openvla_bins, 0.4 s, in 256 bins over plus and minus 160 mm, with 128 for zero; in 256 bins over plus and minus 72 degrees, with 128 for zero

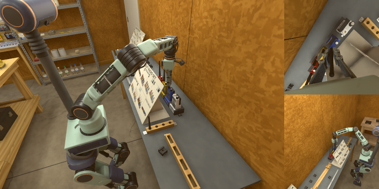R 186 -81 1016, 8 79 61, -36 59 -72, 13. Base. Camera 1590, -9 -79 -61

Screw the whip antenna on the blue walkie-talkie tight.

130 128 127 135 198 181 0 128 128 128
